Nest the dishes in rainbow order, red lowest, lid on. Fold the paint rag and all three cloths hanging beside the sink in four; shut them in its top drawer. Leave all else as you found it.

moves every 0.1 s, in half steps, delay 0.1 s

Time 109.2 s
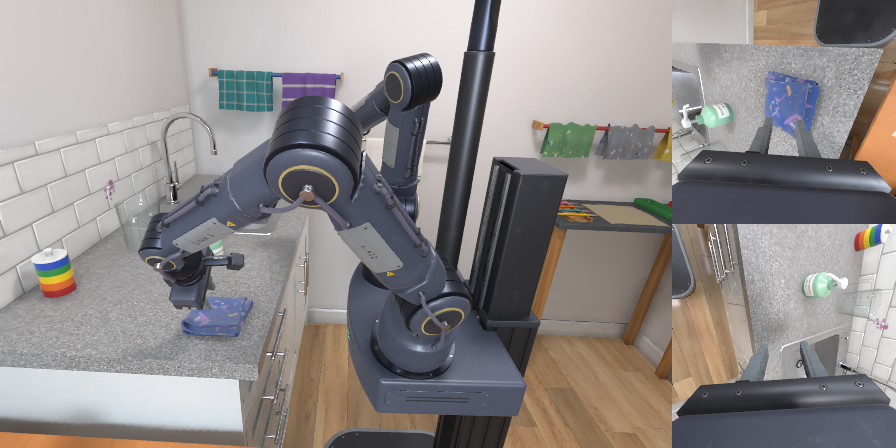C523 R477586515442582500418442500045e538506449 L437610413500582557500557418032e495520347

L502496499
hold
L502498501
hold
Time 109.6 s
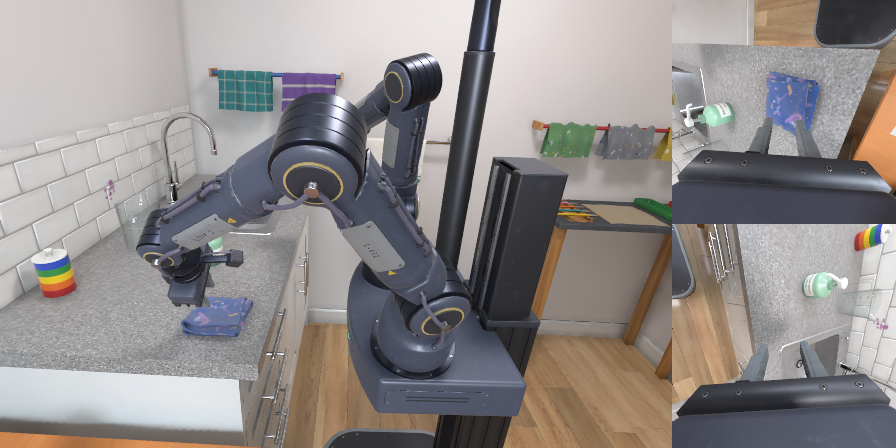C523 R477586515442582500418442500045e538506449 L437609412500582557500557418032e496520347

B498495500
B494487499
B489477498
B485468497
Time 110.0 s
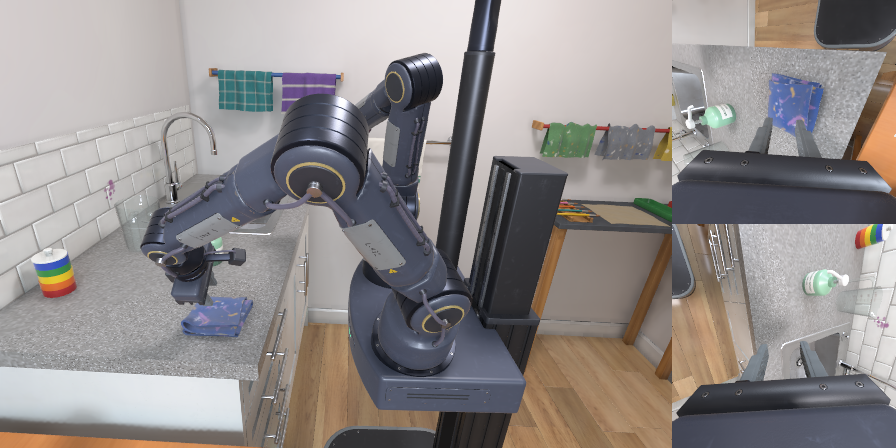C523 R478585518442582500418442500045e539506451 L439609416501582558500558418032e497520349

B481459496
B478452496
B476448495
B473443495
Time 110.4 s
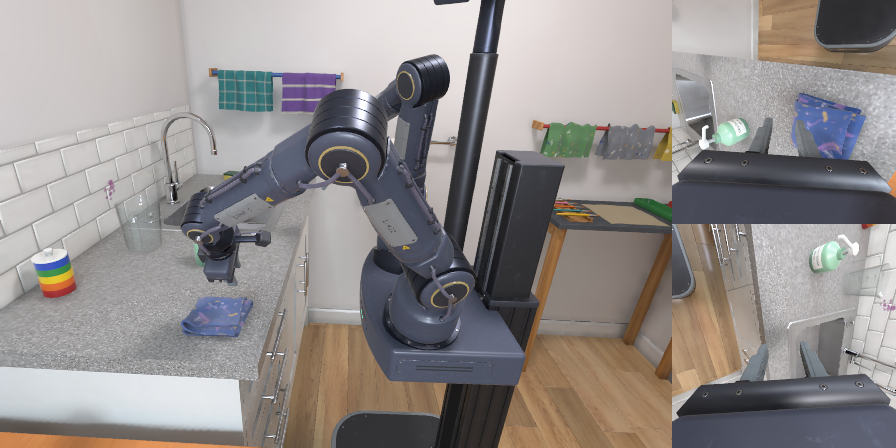C523 R488585537442582501418442501045e547506468 L448609436501582557499557418032e504520366

B472440494
B471437494
B472439495
B472439495
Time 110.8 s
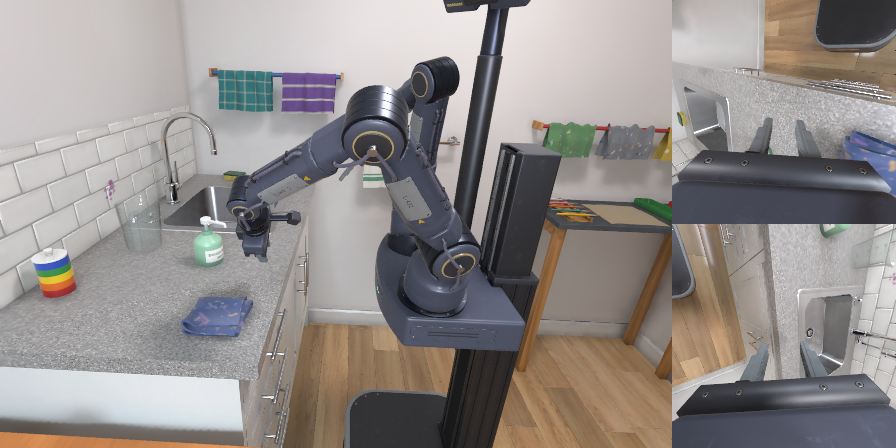C523 R502586564442582502418442502045e560506493 L460609464502582557497557418032e515520392

B474444495
B475448495
B478454496
B482462496
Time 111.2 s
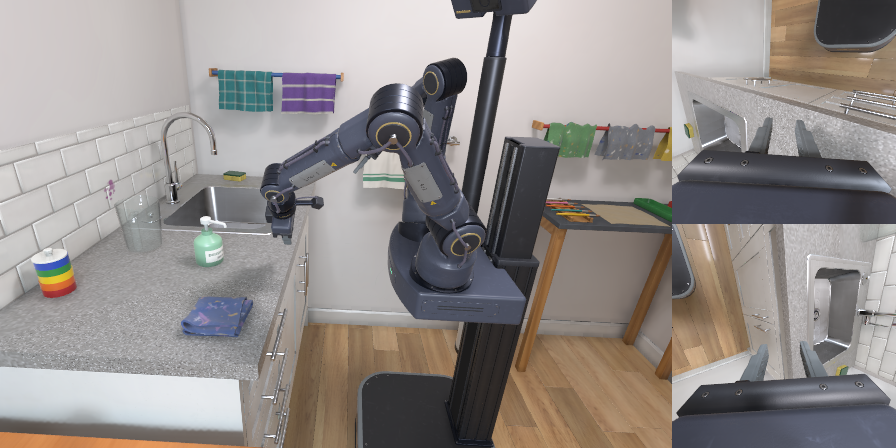C523 R516586589442582502418442503045e573506518 L472609489503582557496557418032e526520418

B486469497
B490477498
B494488499
hold
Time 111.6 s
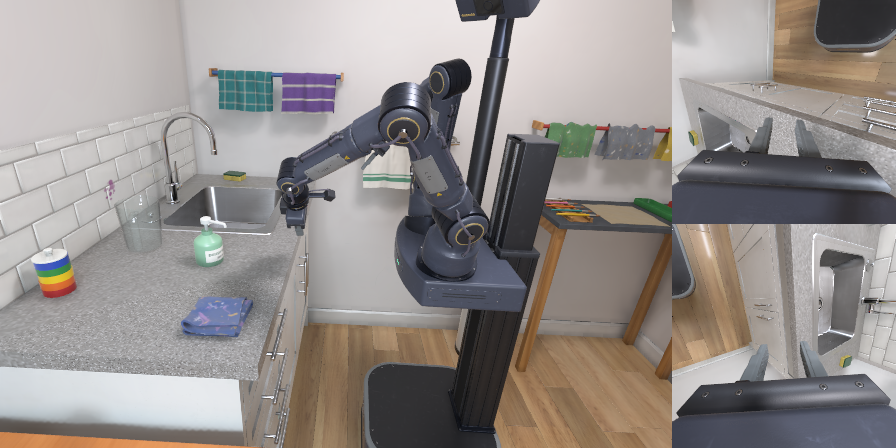C523 R523586601442582503419442504045e580506531 L478609502503582557495557418032e532520432

hold
hold
hold
hold
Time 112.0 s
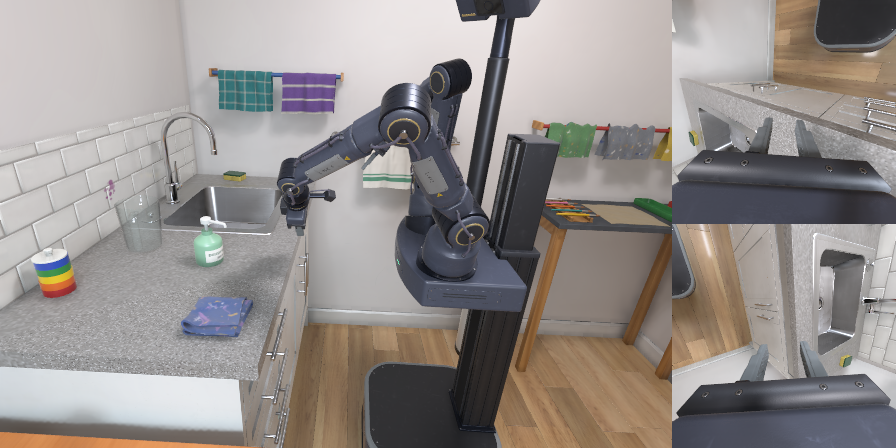C523 R523586601442582503418442504045e581506532 L478609501504582557495557418032e533520433

hold
hold
hold
L506500502501498496500
L512504501505492491500
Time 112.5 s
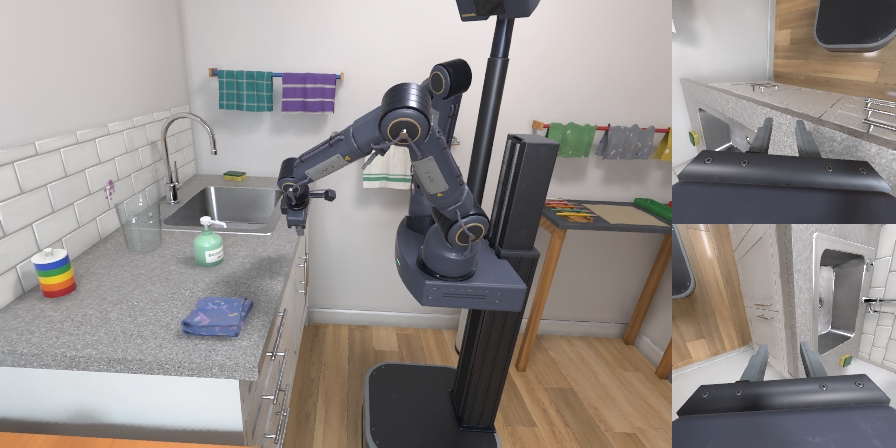C523 R523586601442582503418442504045e581506532 L478609501504582557496557418032e533520433

L518510503509488484500
L524512505513482475500
L531512507518476466500
L535512508520472460500
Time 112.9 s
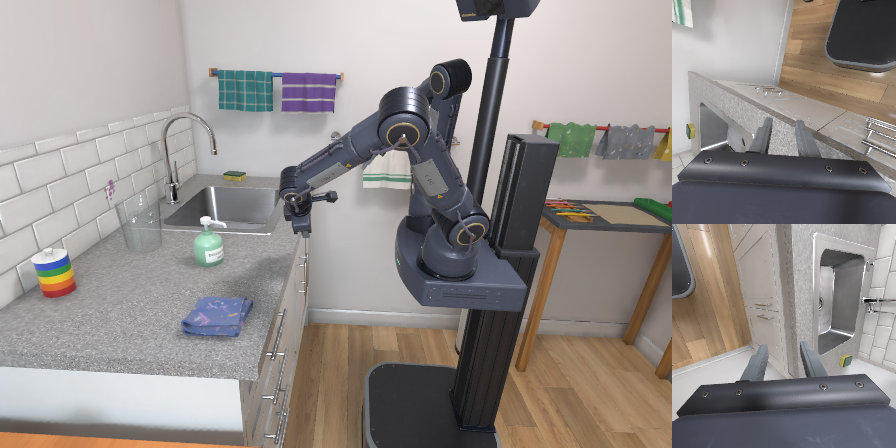C523 R523586601442582503418442504045e581506532 L482611502509576564513563423032e532521431

L535510510523466455500e488518484
L533504509527462447500e489522480
L529500508529458442500e489528474
L521498506533452436500e490532468
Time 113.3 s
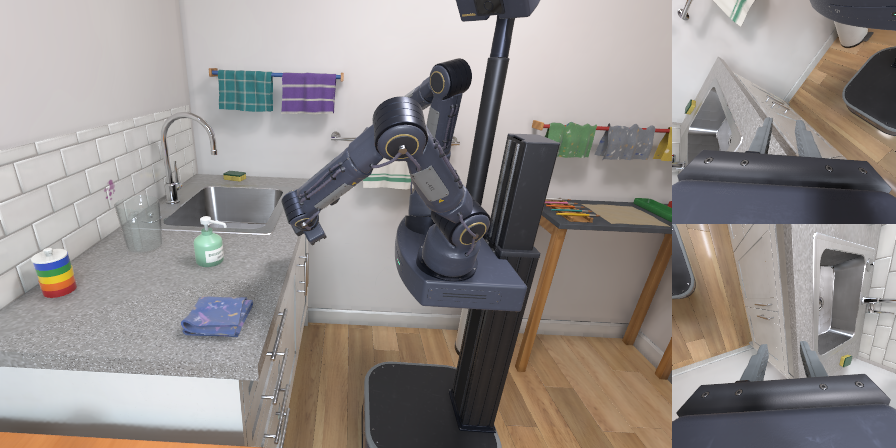C523 R523586601442582503418442504045e581506532 L489613504514558580554563444032e530526427

L512494503536448431500e489536466
L499490496539444428500e492538462
L487488488541444429500e497540460
L476492476544440425500e500544456
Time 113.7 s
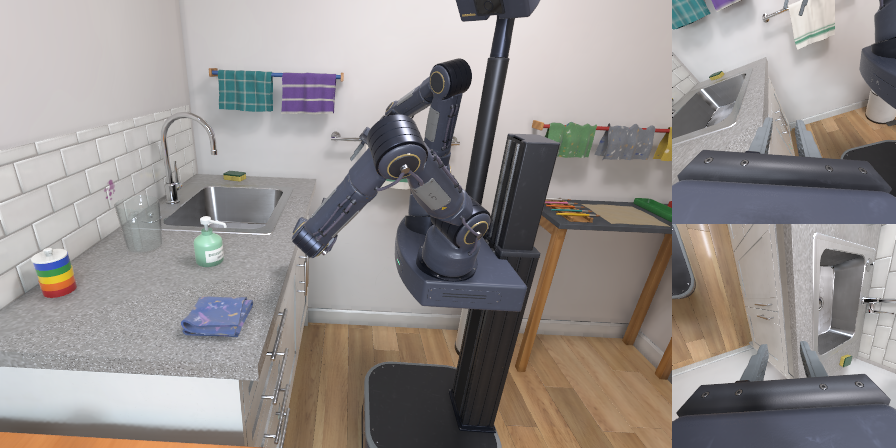C523 R523585601442582503418442504045e581506532 L490612504501528596594532489032e528533419

L467498464544438425500e502544457
L458506449547434424500e507544454
L456514435548434426500e511546455
L457526423549434431500e515546456
